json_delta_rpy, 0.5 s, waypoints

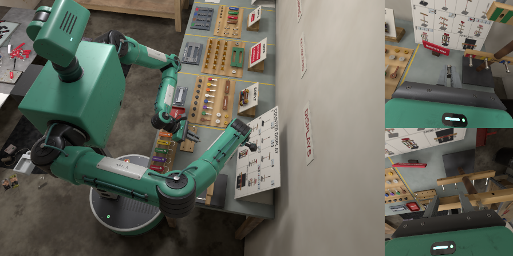R 585 -9 285, -21 0 -98, 1 -100 0, 50. L 462 98 185, 80 0 -60, 0 -100 0, 9. Base. Camera 538 -515 1299, -8 51 -85, 99 17 1

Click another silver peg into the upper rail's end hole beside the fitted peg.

{"right": {"position": {"x": 0.0, "y": -0.2, "z": 0.0}}, "left": {"position": {"x": 17.5, "y": -68.6, "z": 81.4}, "rotation": {"roll": -0.1, "pitch": -32.9, "yaw": 0.1}, "grip": 0.00}, "base": {"forward": 0.1, "left": -0.1, "turn_left": 0.0}}
